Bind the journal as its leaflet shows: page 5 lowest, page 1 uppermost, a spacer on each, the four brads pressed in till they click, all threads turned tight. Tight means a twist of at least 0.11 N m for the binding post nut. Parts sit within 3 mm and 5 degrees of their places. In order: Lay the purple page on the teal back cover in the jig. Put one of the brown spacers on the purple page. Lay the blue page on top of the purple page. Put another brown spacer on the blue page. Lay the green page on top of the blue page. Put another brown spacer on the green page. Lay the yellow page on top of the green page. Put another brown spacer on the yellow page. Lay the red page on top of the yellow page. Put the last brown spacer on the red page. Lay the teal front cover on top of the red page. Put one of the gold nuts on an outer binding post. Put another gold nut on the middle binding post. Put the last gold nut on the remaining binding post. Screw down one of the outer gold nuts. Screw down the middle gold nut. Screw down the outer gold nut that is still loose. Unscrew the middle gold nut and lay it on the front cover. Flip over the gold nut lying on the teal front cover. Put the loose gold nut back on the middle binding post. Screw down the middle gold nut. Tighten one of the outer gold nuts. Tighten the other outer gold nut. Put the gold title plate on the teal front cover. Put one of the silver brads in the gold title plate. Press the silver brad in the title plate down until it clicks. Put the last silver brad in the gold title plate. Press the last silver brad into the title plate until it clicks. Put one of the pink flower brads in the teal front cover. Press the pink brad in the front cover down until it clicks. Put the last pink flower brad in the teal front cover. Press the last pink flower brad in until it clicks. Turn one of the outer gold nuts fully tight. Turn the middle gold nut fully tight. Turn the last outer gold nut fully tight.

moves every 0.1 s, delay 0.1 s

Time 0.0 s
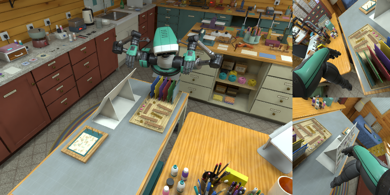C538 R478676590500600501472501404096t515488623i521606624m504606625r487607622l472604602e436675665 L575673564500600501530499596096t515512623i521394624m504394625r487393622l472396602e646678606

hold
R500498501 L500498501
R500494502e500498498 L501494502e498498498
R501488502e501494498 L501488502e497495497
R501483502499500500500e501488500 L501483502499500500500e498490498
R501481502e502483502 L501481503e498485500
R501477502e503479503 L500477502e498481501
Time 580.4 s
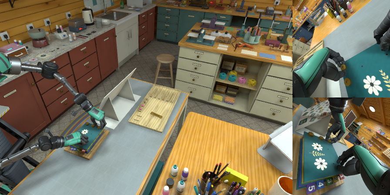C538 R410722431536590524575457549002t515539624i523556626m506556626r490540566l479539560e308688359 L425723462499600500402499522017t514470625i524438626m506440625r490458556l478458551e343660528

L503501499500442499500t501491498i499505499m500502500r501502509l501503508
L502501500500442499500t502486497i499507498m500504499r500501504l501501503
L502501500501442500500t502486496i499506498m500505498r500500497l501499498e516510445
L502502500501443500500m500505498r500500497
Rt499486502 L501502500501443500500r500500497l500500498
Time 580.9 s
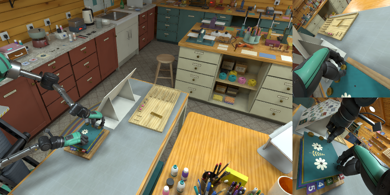C538 R410722431536590524575457549002t515539624i523556626m506556626r490540566l479539560e308688359 L425723462500600499428499431013t514468625i524440625m506440625r490460562l479460556e349668508

L501502500501447501500r500500497l500500498
L501503500501466501500t503488497l500500498
Rt498486503 L501504500501492501500t503489497r500499498l500499498
L502504501500522500500r500499498l500499498e495505523
L503504502500543500500t502492498i499505498m500504498
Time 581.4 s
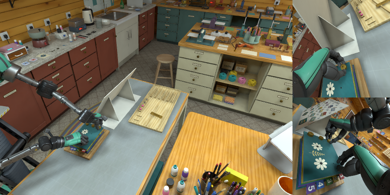C538 R410722431536590524575457549003t516538624i523556626m506556626r490540566l479539560e308688359 L426723462500600500487500401013t514468624i524439625m506440625r490459558l479460553e354666487

L503504502500555501500t501491497i499506498r499499499l500499499
L504504501500557501500t501489497l500499499
L504504501500558501500t501487497m500504499r499499499e486493555
L504504501500558501500r500499499e487487551
L503504501500558501500e487483545
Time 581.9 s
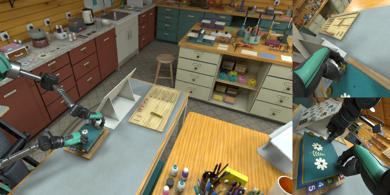C538 R410722431536590524575457549003t515539624i523556626m506556626r490540566l479539560e308688359 L426723462500600500417500445013t514469624i524441625m506441624r490458556l478458551e348667512

Rt499486503 L503504501499557501500e489482537
L503504501499555501500e493481529
L502505501499552501500t501488497e499480520
L503503501499536500500t500495498i499502499m500502499e502484511
L503502501499515500500t500501500i500501500m500501500
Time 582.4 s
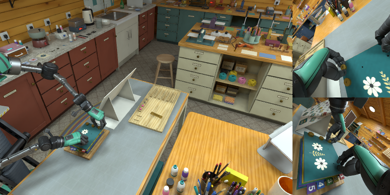C538 R410722431536590524575457549002t515539624i523556626m506556626r490540566l479539560e308688359 L425723462499600501406499535013t515468625i524440625m506441625r490457556l478458551e344658529

L503502500499487500500t500501500i500499500m500499500e496509497
L502502500499462500500t500502500i500498500m500498500
L502502500500447500500t500502500i500498500m500497500
L503501501500443499500t500497499i499501500m500499500r500502505l501502504
L503501500500442499500t500493499i499500500r500502510l501503509
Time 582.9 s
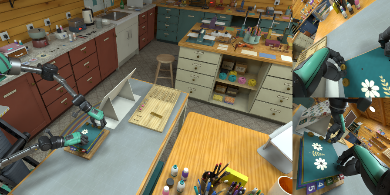C538 R410722431536590524575457549003t515538624i523556626m506556626r490540566l479539560e308688359 L425723462499600500400499508019t515471625i525437625m506438625r490457556l478458551e343662526

L503501500500442499500t500493500
L502501500501442500500t501497500i500501500m500501500
L502501500501442500500t502493498i500504499m500503499r500499500l500500499e517505441
Rt499487503 L502501499501442500500t503489496i499506498m500505498r500500497
L502501499501443500500t502489496l501500497
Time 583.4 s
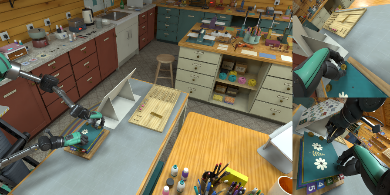C538 R410722431536590524575457549003t515539624i523556626m506556626r490540566l479539560e308688359 L425723462500600499438499422015t514468625i524438625m506439625r490459565l479461559e349669504

L502502499501460500500t503488497i499506499m500504499r500500497l501499497
L502503500501484500500t503489497r500500497
L503503501501513500500i499508498l500500498
Rt498486502 L504503502500537501500r500500497l500500498e491509540
L504503502500552501500e488507555
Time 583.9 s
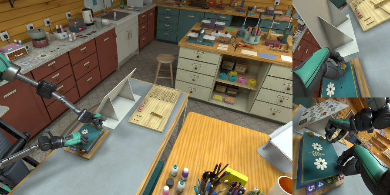C538 R410722431536590524575457549002t516539624i523556626m506556626r490540566l479539560e308688359 L426723462500600500481500402013t513467624i524438626m506441625r490459561l479460555e353668488

Rt498486502 L504504502500557501500r500499497l500499498e486501559
L504503501500557500500e485495555
L504503500499557501500e485490551
L504504500499558501500i499506498r500499498l500499498e486486546
L504504500499558501500e489483539
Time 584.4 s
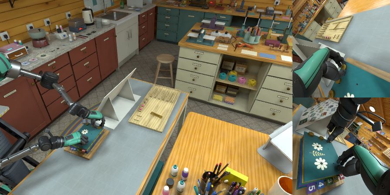C538 R410722431536590524575457549003t515539624i523556626m506556626r490540566l479539560e308688359 L425723462500600501410500457013t513468624i524439625m506442624r490459557l479460553e346667515

L503504500499555501500e493481531
L503504500499553501500e499479522
L503504500499542500500e502482513
L503503500499523500500
Rt499487503
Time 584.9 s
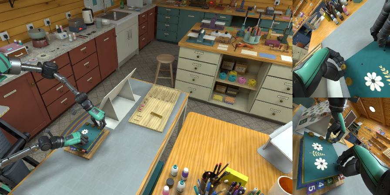C538 R410722431536590524575457549003t515538624i523556626m506556626r490540566l479539560e308688359 L425724462500600500410500544013t513468624i524439625m506442624r490458556l478459551e343658529

hold
hold
L503502500500499500500t502493498i499503499m500501499
Rt499487503 L502501500500494500500t500499500i500501500m500501500
L502501499500476501500t500501500i500499500m500499500e496515493
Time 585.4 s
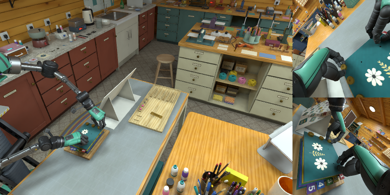C538 R410722431536590524575457549003t515538624i523556626m506556626r490540566l479539560e308688359 L425723462500600500413500549013t513468624i524439625m506442624r490458556l478459551e343657530

L502502500500457501500t500502500i500499500m500498500
L503502500500445500500t501502500i500498500m500498500
L503501501500442499500t502498500i499503500r500502510l501502509
L503500500500441499500t502499500i499505500
L502501501501441499500i499506500
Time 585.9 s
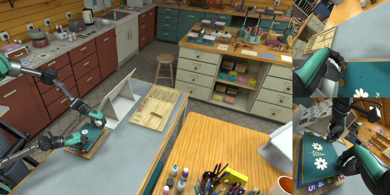C538 R410722431536590524575457549002t515539624i523556626m506556626r490540566l479539560e308688359 L425723462499600499403499474017t514470624i524439626m506438625r491460561l479460555e344666521

L502501500501442499500t501496499i500501499m500501500e517509444
L501501501501442500500t501490498i499503499m500504499r500500499l500500499
L501501501501442500500t501485496i499505498m499507498r500500497l500500497
L500502500501446501500i498507497m499506497
L500503500502466501500m500506498r500500497l501500497
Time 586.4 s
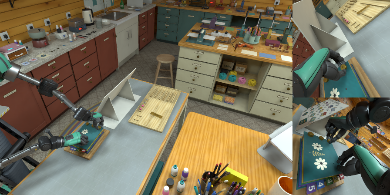C538 R410722431536590524575457549002t515539624i523556626m506556626r490540566l479539560e308688359 L426723462501600499468499405013t514468624i524440626m506439625r490460564l479461558e351670496

L501504500501492501500t502487496i498508497r500500497
L502504502500522500500t501487496i498510497m500507497l501499498
L502504502500543500500r500500497l500500498e488511547
L503504502500555500500l500500498e486506559
L503504502500557501500i499508498m500506498r499499497l500500498
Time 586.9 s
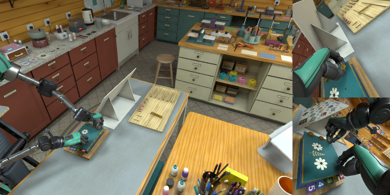C538 R410722431536590524575457549002t515539624i523556626m506556626r490540566l479539560e308688359 L426723462500600500453500412013t515467624i524440625m506440625r491460559l479460554e351670494

L503504502500558501500
L503504501500558501500
L503504501500558501500t501485496m500505498r500499499l500499499e487484546
L503504502500558501500e491480539
Rt499486503 L503505502499555500500e494480531
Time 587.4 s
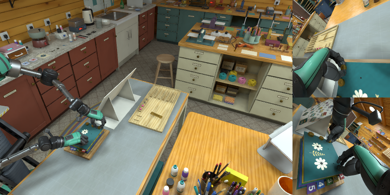C538 R410722431536590524575457549002t515539624i523556626m506556626r490540566l479539560e308688359 L425723462499600501400499490013t514468624i524441625m506441625r490459557l479459552e344666520

L502505501499552500500t501486496i499506498m500504498r500499499l500499499e499479521
L503504501499536500500t500494498i499503499m500502499e502483512
L503502501499515500500t500501500i500499500m500500501r500501500l500501500
L502502501500488501500t500501500m500499500r500501501l500501501e496510497
L502502501500463500500t500501500i500498500m500498500
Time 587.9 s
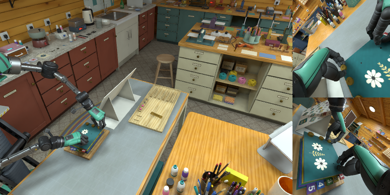C538 R410722431536590524575457549002t515539624i523556626m506556626r490540566l479539560e308688359 L425723462500600500411500546016t514470625i524440626m507440625r490459556l478459551e343658529

L502502501500448500500t500502500i500498500m500498500
L503501501500443499500t501497500i499501500r500500504l501501504
L503501500500442499500t501493500i499501500r500501509l501502508
L502502500501442499500
L501501500501442499500t502494498i500503499m500502499l500500503e515510446
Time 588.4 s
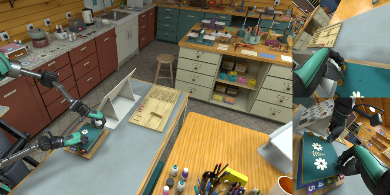C538 R410722431536590524575457549002t515539624i523556626m506556626r490540566l479539560e308688359 L425723462500600499408499460017t513470625i523439626m507438625r490460563l479461558e344668518

L502501500501443500500t503490496i500506498m499504498r500499499l500499499
L502501500501443500500t503486495i499509497m499507498r500500497l501500497
L501502500501444500500l501499497
L501502500501460500500t503486496m500504499r500500497
L501503500501483501500r500500497l501500498
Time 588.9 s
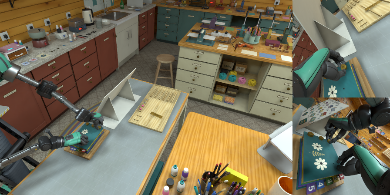C538 R410722431536590524575457549003t515539624i523556626m506556626r490540566l479539560e308687359 L426723462501600499481499402012t514467624i524439625m506441624r490460563l479460556e351669491

Rt498486502 L502504501500513501500i498509497r500500497l500500498
L503504501500538500500t502488497i498508498m500502499r500500497l500500498e490511541
L503504502500553500500t501490497r500500497l500500498
L504504502500557501500t502488497l500499498
L504504501500557501500t502486496i498508497m500503499r499499498l500499498
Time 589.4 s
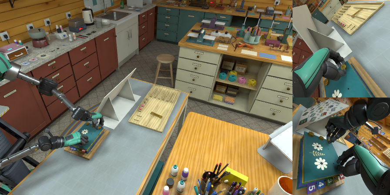C538 R410722431536590524575457549002t515539624i523556626m506556626r490540566l479539560e308688359 L425723462500600500441500420013t514468624i524439626m506441624r491460558l479460553e350670498

L504504501500558501500
L503504501499558501500t503485495l500499499e487485549
L503504501499558501500r500499499l500499499e490481542
L503504501499555501500e494480533
Rt499486503 L503505500499553500500e499479523
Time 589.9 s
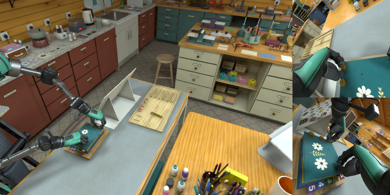C538 R410722431536590524575457549003t515539624i523556626m506556626r490540566l479539560e308688359 L425723462499600500400499494013t514468624i524440625m506441624r490459557l478458551e343666523

L503504500499542500500r500498499e503481514
L503504501499524500500
hold
hold
hold
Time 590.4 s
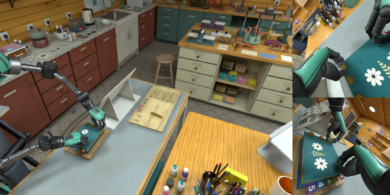C538 R410722431536590524575457549003t515538624i523556626m506556626r490540566l479539560e308688359 L425723462500600500413500549012t514468624i524440625m506441624r490457556l478458551e343659529

L503503500500499500500t501492498i499505499m500501500
L503502500500494500500t500499500i500501500m500501500
L503502500500476501500t500501500i500499500m500499500e495515492
L502502500500457501500t500501500i500498500m500498500
L502502501500445500500t501501500i500498500m500497500
L503500500500442499500t501502500i500497500m500497500
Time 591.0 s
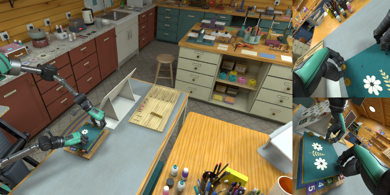C538 R410722431536590524575457549003t515538624i523556626m506556626r490540566l479539560e308687359 L425723462499600500402499522016t514470624i524438626m506440625r490457556l478458551e341663527

Rt499487504 L503501500500441499500t501504500i500496500m500495500r500501502l500501501
L502501500501442499500r500502506l501502505
Rt499487503 L501502500501442500500m501497501r500501504l500501504e519505445
L501501499501445500500t500495500i500504500m501502501r500502508l501502507
L502502500501462500500t500494500i500506500m501504500r500501506
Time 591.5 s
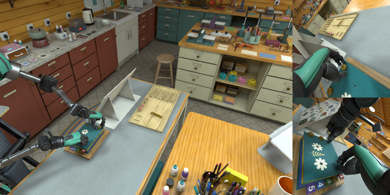C538 R410722431536590524575457549002t515539625i523556626m506556626r490540566l479539560e308688359 L425723462500600499428499431025t515474624i524433626m506434625r490459560l478460555e347671506

L502504500501481500500t500494500i500506500m500505500
L502505502t500495500i499501500m500505500
L502504501500501501500t500500499m500505500
Rt498486502 L503503501500515501500t501495499i499505499m500502499
L503503501500529501500t501487496i499510497m499504497r500500498l500499498e494500530
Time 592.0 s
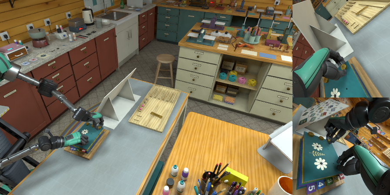C538 R410722431536590524575457549002t515539625i523556626m506556626r490540566l479539560e308688359 L425723462500600500456500410016t515469625i524437626m507439626r490460566l479461560e350671496

L503503501500538500500t502482495i499511497m499506497r500500497l501500497
L503503501500540500500t501482494m500507497l501500497
L503502501500540500500t502480493i498510497m500507497r500500497l501500497
Rt499486503 L504503501500540501500t502478492i498511496m500508496r500500497
L504503501500540501500t502477491r500500497l500500498
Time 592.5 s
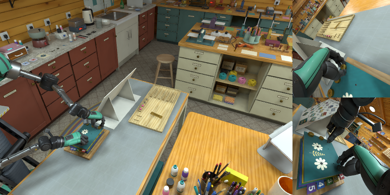C538 R410722431536590524575457549002t515539624i523556626m506556626r490540566l479539560e308688359 L425723462500600500413500450013t515467624i524440626m506440625r490460563l479461556e345670513

L504503501499540501500r500500497l500500498e493486529
L504503501499539500500l500500498e495484526
L504503501499539500500i497511496r500499497l500499498
L503503501500540501500
L503504501500538501500
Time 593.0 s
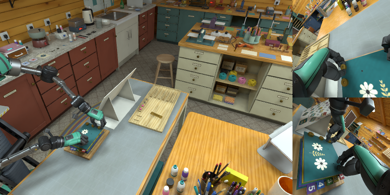C538 R410722431536590524575457549003t515539624i523556626m506556626r490540566l479539560e308688359 L425724462500600500401500516012t514467624i524440625m506440624r491460558l479461553e342663526

L504503501499525501500t503478492r499499499l500499499
hold
hold
Lr500499499l500499499
L503503501500500500500
hold
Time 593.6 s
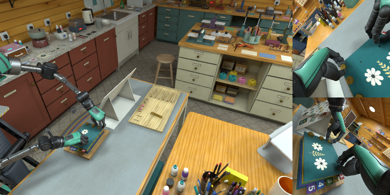C538 R410722431536590524575457549003t515539624i523556626m506556626r490540566l479539560e308688359 L425723462500600500413500550012t515467624i524440626m506440624r490458557l478459551e342660529

hold
L503502501500498500500t501488496i499506498m500504498
L503501500500494501500t499500500i500501500m500501500
L503501500500476501500t500501500i500499500m500499500e496515492
L503501500500457500500t500501500i500498500m500499500
Rt499486502 L502501501500445499500t501501500i500498500m500498500
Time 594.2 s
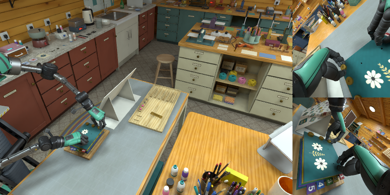C538 R410722431536590524575457549003t515538624i523556626m506556626r490540566l479539560e308688359 L425723462499600500408499538016t514469625i524439626m506439625r490458556l478458551e342661528

L503501500500442499500t501502500i500497500m500497500
L503501500500441499500t501505500i500495500m500495500r500500503l500501503
L502502500501442500500r500501504
L501502500501442500500t500502500r500503504l501502506e517507443
L500503499501446501500t500495500i499505500m500502501r500502508l501502507
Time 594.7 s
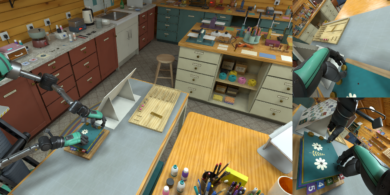C538 R410722431536590524575457549003t515538623i523556626m506556626r490540566l479539560e308688359 L426723462500600499416500446026t515474625i524433626m506434625r490458558l478459553e344672511

L500503499501462500500t500493500i499507500m500504501
L501504499501481501500i500507500m500505500
L502504501t500495500i500505500m500506500
L502503501500501501500t500500499i500502499m500506500
L502503501500515500500t501498500i499504499m500501500
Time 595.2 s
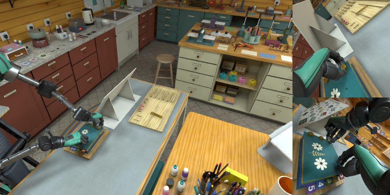C538 R410722431536590524575457549003t515538623i523556626m506556626r490540566l479539560e308688359 L426723462500600500457500410016t515469625i524438626m506438626r490460566l479461560e349672495

L502504500500529500500t501489497i499508498m500503498r500499499l500500499
Rt499487504 L502503501500538500500t502481494i498511497m499507496r500500497l501500497
L503503501500540501500t502479493i498512496m499509496e490497539
L503503501500540501500t502478492i498513495m499509495r500500497l501500497
L503503501500539501500t502477491i498514495m500509495r500500497l501500497
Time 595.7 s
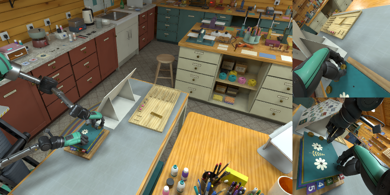C538 R410722431536590524575457549002t515539625i523556626m506556626r490540566l479539560e308688359 L425723462500600500421500439013t515467624i524440626m506440625r490460564l479461558e345672508

L503503501499539500500r500500497
Rt499486502 L504503502499540500500r500500497l500500498
L504503501499540501500r500500497l500500498e495484526
Rt498486502 L504503501500539501500
L503504501500539501500i496512495r500499498l500499498
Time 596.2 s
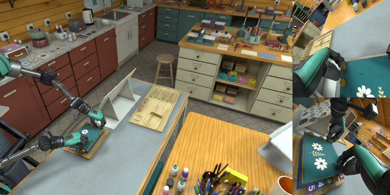C538 R410722431536590524575457549002t515539625i523556626m506556626r490540566l479539560e308688359 L425723462500600500400500503012t515467624i525441626m506441625r490460559l479461554e341667524

L503504501500537501500
L503504501499525501500
Lr499499499l500499499
L503504501500502500500
hold
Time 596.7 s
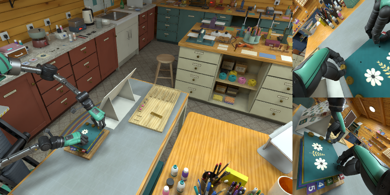C538 R410722431536590524575457549002t515539624i523556626m506556626r490540566l479539560e308688359 L425723462500600499413500550012t515467624i523440626m506441625r490459557l479460552e341662528

Rt499486502 Lr500499499l500499499
hold
L503503501500499501500t501488496i499507498m500504498
L503501501500498501500t500499500i500500501m500501500r500501501l500501501
L503501501500486501500t500501500i500499500m500499500e497509495
L503501501500465500500t500501500i500499500m500499500
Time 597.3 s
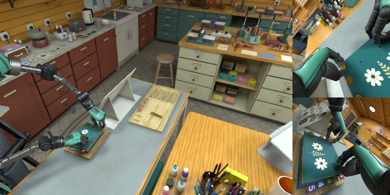C538 R410722431536590524575457549003t515539624i523556626m506556626r490540566l479539560e308688359 L425723462500600500413500549014t515468624i524439626m506440625r490458556l478459551e341662529

L502502501500449500500t500501499i499498499m500498499
L503501501500443499500t500502500i499497500m500498500
L503501500500442499500t500505500i500494499m500494500r500500502l501501502
L502501500501442499500r500501506l501501504
L501501500501442500500t501502500i500497499l501501503
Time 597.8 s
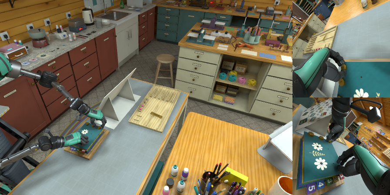C538 R410722431536590524575457549003t515538624i523556626m506556626r490540566l479539560e308688359 L425723462500600499401499483020t514471624i523436626m506437625r490459557l478460552e341671517

L501501499501442500500r500500503l500501505
L501502499501452500500t500494500i500504500m500504500r500500504l500500505
L501504499501472500500i500503500
L502504501501489501500t500495500i500503500m500504500
L502504502501497501500t500496500i500504500m500504500
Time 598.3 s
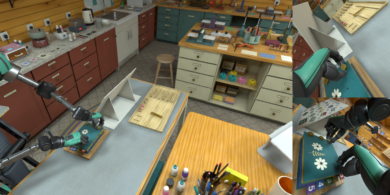C538 R410722431536590524575457549003t515538624i523556626m506556626r490540566l479539560e308688359 L426723462501600499452499412022t515471624i523434625m506435625r490460565l478461559e347674494

L503502501500507500500t500496500m500504500
L503503501500522500500t500501500i500504501m500504501e495502524
L503503501500535501500t500498499i500501500m500499500
L503503502500539501500t501489497i499503499m500503498r500499499l501500498
Rt499487503 L503503501500540501500t502479493i499507497m500506496r500500497
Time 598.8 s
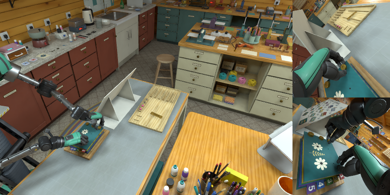C538 R410722431536590524575457549003t515539624i523556626m506556626r490540566l479539560e308688359 L426723462500600500441500420016t515469625i524438626m506439626r490460566l478461560e346674501

L503503501500540500500t502476491i499510496m500510495l501500497
L503503501499540500500r500500497
L504503502499539500500r500500497l501500497e493488532
L504503501499539501500r500500497
L504503501500540501500r500500497l500500498
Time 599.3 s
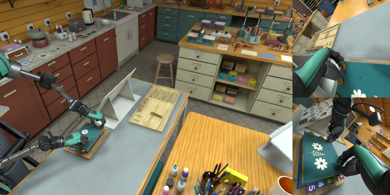C538 R410722431536590524575457549002t515539624i523556626m506556626r490540566l479539560e308688359 L425723462500600500402500482012t516466624i524439625m507440624r490460562l479461556e340671519

L504503500499540501500r500500497l500500498
Rt499487503 L504504500499540501500
L504503500499531500500r500499498l500499498
L503503500499517500500
L503503500
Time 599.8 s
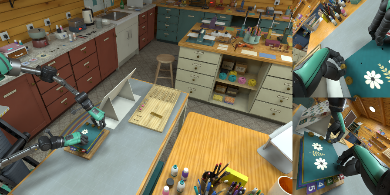C538 R410722431536590524575457549003t515539624i523556626m506556626r490540566l479539560e308688359 L425723462500600500411500546012t516466624i524439625m507440624r491460558l479460553e340664527

Lr499499499l500499499
hold
L503503500500499500500t500483494i498507498m499507497r500499499
L503502500500498500500t500494498i499502499m500502499r501500500
L503501500500493500500t500501500i500499500m500499500l500501501
L503501500500476501500t500501500r500501501e495515490
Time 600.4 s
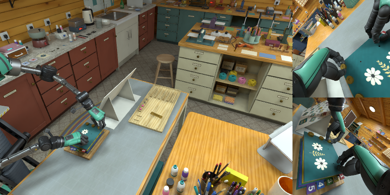C538 R410722431536590524575457549002t515539624i523556626m506556626r490540566l479539560e308688359 L425723462500600500413501549013t516466624i524438625m506440624r490459557l478459552e340664528

L503501500500457501500t500501500i500498500m500498500
L503501500500445500500t501501500i500498500m500498500
L503501500500441499500t501503500i500496500m500496500
L502501500501441499500t501503500i500498500
Rt499486503 L502502500501441500500i501500500m500498500
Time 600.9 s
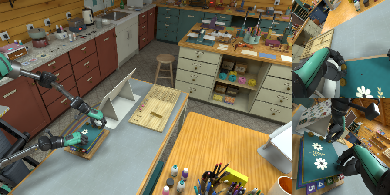C538 R410722431536590524575457549002t515539624i523556626m506556626r490540566l479539560e308688359 L425723462499600499400499493019t516470624i524435625m507437625r491460558l478460553e339673518

L502501500501442500500t500502500i500500501m500499500r500500503l501500502e517504443
L501502500501445500500t499497500i499501501m500502501r500500509l501501507
L501503500502462500500t499495500i499505500m500504501
L501505500501480500500i499506499
Lt500495500i500506500m500506500
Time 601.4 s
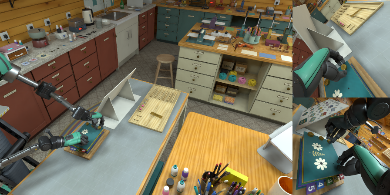C538 R410722431536590524575457549002t515539624i523556626m506556626r490540566l479539560e308688359 L426723462500600499452499413020t515470624i524435626m507436626r491460565l479461558e346675494

L502503501500501501500t500501500i500501500m500506500
L502503501500515501500m500503500
L502504501500529501500t501491497i499505498m499503498r500500499l500500499
L503503501500538500500t501483495i498509497m499507496r500500497l500500497
L503503501500540500500t501485496m500506497e489500539
